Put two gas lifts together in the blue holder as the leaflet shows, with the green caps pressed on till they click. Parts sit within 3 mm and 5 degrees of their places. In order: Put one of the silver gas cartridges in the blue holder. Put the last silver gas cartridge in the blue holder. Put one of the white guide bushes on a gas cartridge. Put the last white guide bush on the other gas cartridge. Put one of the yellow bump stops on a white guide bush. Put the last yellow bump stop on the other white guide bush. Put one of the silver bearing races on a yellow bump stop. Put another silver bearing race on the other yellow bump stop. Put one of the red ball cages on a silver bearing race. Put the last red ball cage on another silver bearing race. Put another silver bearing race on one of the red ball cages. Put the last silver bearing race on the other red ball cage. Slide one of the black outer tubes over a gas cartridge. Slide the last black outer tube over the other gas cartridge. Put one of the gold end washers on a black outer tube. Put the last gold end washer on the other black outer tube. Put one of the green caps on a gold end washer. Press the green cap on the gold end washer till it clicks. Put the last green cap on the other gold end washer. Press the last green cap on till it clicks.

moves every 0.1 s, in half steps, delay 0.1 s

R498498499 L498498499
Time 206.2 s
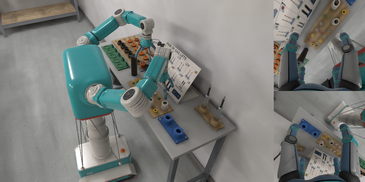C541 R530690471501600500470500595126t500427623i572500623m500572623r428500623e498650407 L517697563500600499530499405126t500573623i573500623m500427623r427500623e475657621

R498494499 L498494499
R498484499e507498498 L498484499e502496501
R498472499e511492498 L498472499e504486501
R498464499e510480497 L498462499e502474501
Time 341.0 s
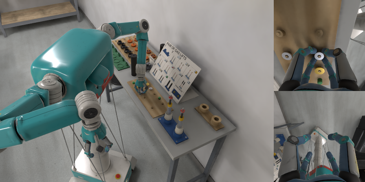C541 R463668369501600500408501540062t500462623i538500623m500538623r462500623e394623347 L508774555500600500466500406023t500518623i519500623m500481623r482500623e508668606

Lr504500499
Li497500499
Lt500498499
Lm500504498
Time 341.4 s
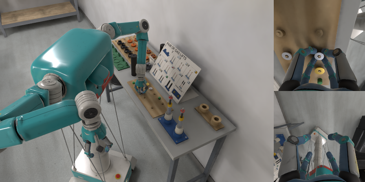C541 R463668369501600500408501540062t500462623i538500623m500538623r462500623e394623347 L508774555500600500466500406022t500517623i518500623m500482623r483500623e508668606

L500496500t500501500i500500501m500500501r499500500
L500488500t500501501i500500501m500499501
L498478499m500499501
L499460496
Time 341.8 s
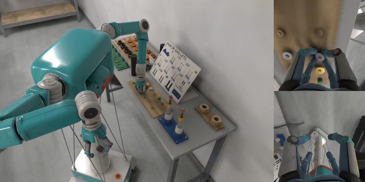C541 R463668369501600500408501540062t500462623i538500623m500538623r462500623e394623347 L508773555500600500466500406020t500516623i517500623m500483623r484500623e508667606

L503442486
L508426467
L511418447
L517420432e534470470
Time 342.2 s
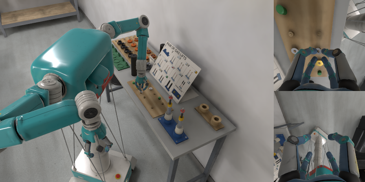C541 R463668369501600500408501540062t500462623i538500623m500538623r462500623e394623347 L509761551500600500466500406020t500517623i517500624m500483624r483500623e509661607

L520426422
L523430419500500500500
L526434418
L528436417
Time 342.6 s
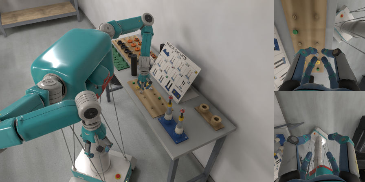C541 R463668369501600500408501540062t500462623i538500623m500538623r462500623e394623347 L513745535500600500466500406020t500517623i517500624m500483624r483500623e517656599

L528438417
L531438415
L533440416
L535442417498500499500
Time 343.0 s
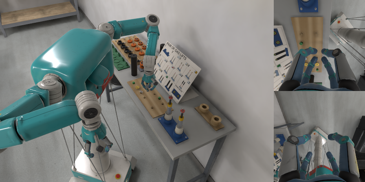C541 R463668369501600500408501540062t500462623i538500623m500538623r462500623e394623347 L520731517500600500466500406020t500517623i517500624m500483624r483500623e525653585

L537444416e526474429
L541444417
L546446417
L549450418
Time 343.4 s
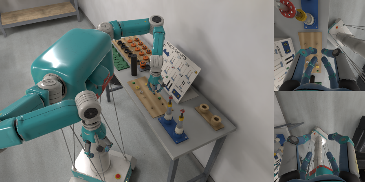C541 R463668369501600500408501540062t500462623i538500623m500538623r462500623e394623347 L528719498500600499466499406020t500517623i517500624m500483624r483500623e531648569

L551454419
L557460421
L561466420
L567476422
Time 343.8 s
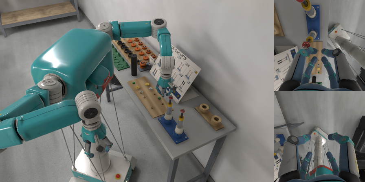C541 R463668369501600500408501540062t500462623i538500623m500538623r462500623e394623347 L540710480500600499466499406020t500517623i517500624m500483624r483500623e533645552

L571484424
L566494430
L558502440
L543506458
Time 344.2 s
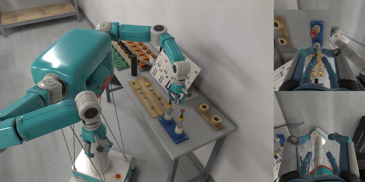C541 R463668369501600500408501540062t500462623i538500623m500538623r462500623e394623347 L555707464499600499466499406020t500517623i517500624m500483624r483500623e531646532

L529506474
L516502487
L506500496
L503498499
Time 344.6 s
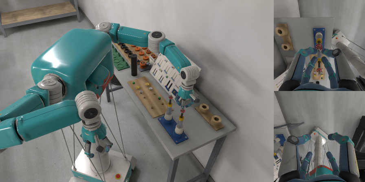C541 R463668369501600500408501540062t500462623i538500623m500538623r462500623e394623347 L562708457500600499466499406020t500517623i517500624m500483624r483500623e528648521

hold
hold
hold
hold
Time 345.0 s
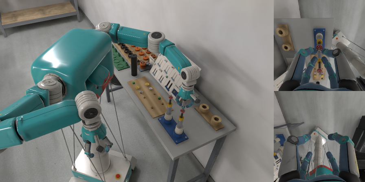C541 R463668369501600500408501540062t500462623i538500623m500538623r462500623e394623347 L562708456500600499466499406020t500517623i517500624m500483624r483500623e527648520

L498490523t500508500i507500500m500493500r493500501
L495484549
L493486576r493500500
L492490593
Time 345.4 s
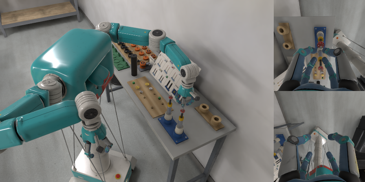C541 R463668369501600500408501540062t500462623i538500623m500538623r462500623e394623347 L562707461501600499466499406029t500522623i521500624m500480623r479500623e530647527

L491500601
L488510602
L484522601
L483530598
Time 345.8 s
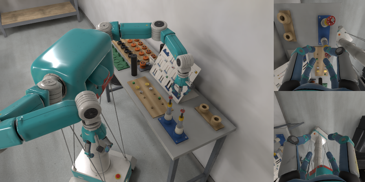C541 R463668369501600500408501540062t500462623i538500623m500538623r462500623e394623347 L560707482501600499466499406035t500524623i524500624m500476624r476500623e533645550

L480538595
L477544592
L475548587
L473552586
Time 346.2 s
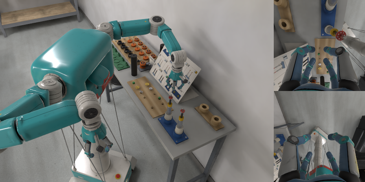C541 R463668369501600500408501540062t500462623i538500623m500538623r462500623e394623347 L556716503501600499466499406035t500524623i524500624m500476624r476500623e531648570

L470554583
L467556579
L463558578
L461558577e471508551
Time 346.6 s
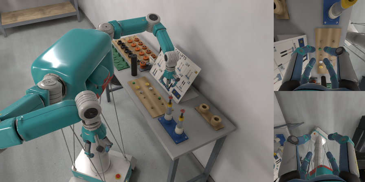C541 R463668369501600500408501540062t500462623i538500623m500538623r462500623e394623347 L550728521501600499466499406035t500524623i524500624m500476624r476500623e525651586

L462558575
L461558573
L458560574
L456560573
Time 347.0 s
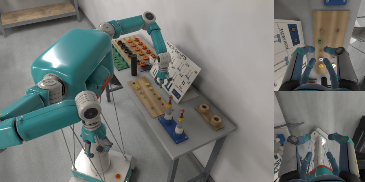C541 R463668369501600500408501540062t500462623i538500623m500538623r462500623e394623347 L542742538501600499466499406035t500524623i524500624m500476624r476500623e518653598

L457560571
L459560570
L463554565
L467546560
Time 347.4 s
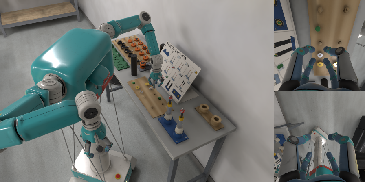C541 R463668369501600500408501540062t500462623i538500623m500538623r462500623e394623347 L533755553501600499466499406035t500524623i524500624m500476624r476500623e510656606

L477534545
L485522531
L493510514
L496502505502500501500
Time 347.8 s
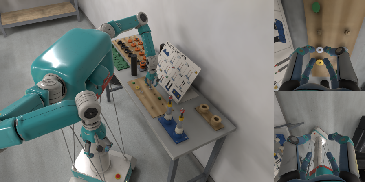C541 R463668369501600500408501540062t500462623i538500623m500538623r462500623e394623347 L528764563501600499466499406035t500524623i524500624m500476624r476500623e506658610

L498498499
hold
hold
hold
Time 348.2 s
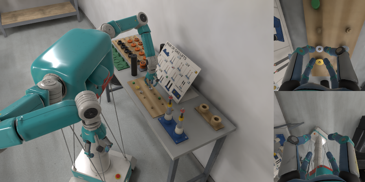C541 R463668369501600500408501540062t500462623i538500623m500538623r462500623e394623347 L527764564500600500466500406035t500524623i524500624m500476624r476500623e506658610

hold
L500512500
L500526500
L500532500
